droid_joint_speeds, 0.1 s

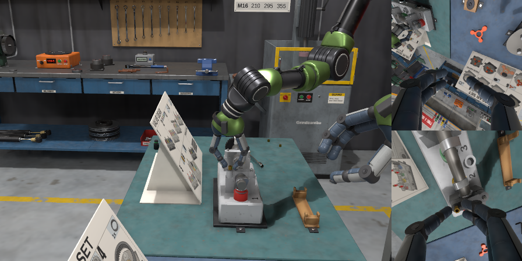R joints -41 29 63 -30 -74 -119, 546 134 163, -9 2 -100, -96 27 9, 17, tips 0 -17 145, 12 17 147, -12 17 147. L joints 62 11 116 15 -95 -125, 409 573 357, 62 -33 -72, -1 91 -42, 36, tips 0 27 145, 12 -26 146, -12 -26 146. Torso joints 768. Base. Camera 602 1116 585, 4 -95 -32, -100 -5 1

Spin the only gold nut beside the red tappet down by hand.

[0.01, -0.24, 0.38, 0.90, 0.45, -1.86, 0.86, 0.000, 0.000, 0.000, 0.000, 0.000, 0.000, 0.000, 0.000, 0.000, 0.00, -0.01, 0.01, 0.00, -0.01, 0.00, 0.72, 0.000, 0.000, 0.000, 0.000, 0.000, 0.000, 0.000, 0.000, 0.000, 0.000, 0.000, 0.000, 0.00]
